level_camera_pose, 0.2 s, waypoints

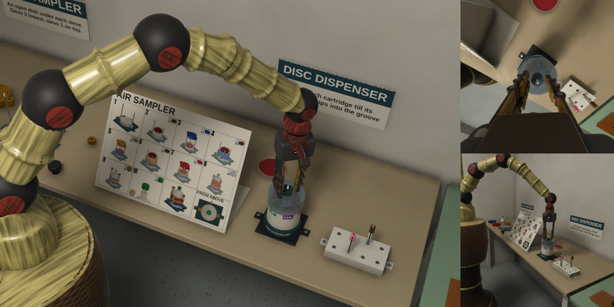R 212 1166 1111, 1 100 0, 97 -1 24, 38. Base. Camera 2105, 3 69 72, 100 -5 0
R553791528501600500597499524038 B500500500

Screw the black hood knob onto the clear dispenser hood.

R553786528
